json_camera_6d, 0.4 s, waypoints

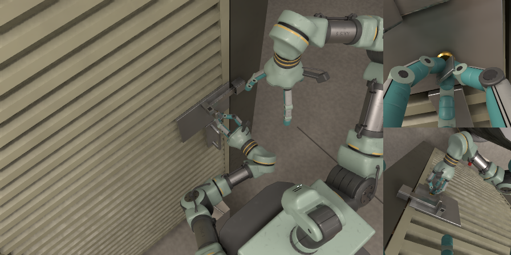R 230 -88 921, 10 46 88, -78 59 -22, 142, tips 0 -82 147, 71 41 147, -71 41 147. L 104 -38 1308, -63 -66 41, 73 -68 0, 0, tips 0 7 146, 10 -4 147, -4 -2 145. Camera 2176, -10 -46 -89
{"right": {"position": [0.230, -0.088, 0.921], "rotation": [0.621, 0.666, -0.413, -0.778, 0.589, -0.221], "gripper": 0.142, "thumb": [0.000, -0.082, 0.147], "index": [0.071, 0.041, 0.147], "middle": [-0.071, 0.041, 0.147]}, "left": {"position": [0.104, -0.038, 1.308], "rotation": [-0.278, -0.300, -0.912, 0.729, -0.684, 0.003], "gripper": 0.000, "thumb": [0.000, 0.007, 0.146], "index": [0.010, -0.004, 0.147], "middle": [-0.004, -0.002, 0.145]}}

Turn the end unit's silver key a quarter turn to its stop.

{"right": {"position": [0.230, -0.087, 0.921], "rotation": [0.621, 0.667, -0.412, -0.777, 0.589, -0.220], "gripper": 0.142, "thumb": [0.000, -0.082, 0.147], "index": [0.071, 0.041, 0.147], "middle": [-0.071, 0.041, 0.147]}, "left": {"position": [0.107, -0.040, 1.307], "rotation": [-0.748, 0.374, -0.548, 0.211, -0.648, -0.732], "gripper": 0.035, "thumb": [0.000, -0.019, 0.128], "index": [-0.025, 0.014, 0.117], "middle": [0.025, 0.014, 0.117]}}
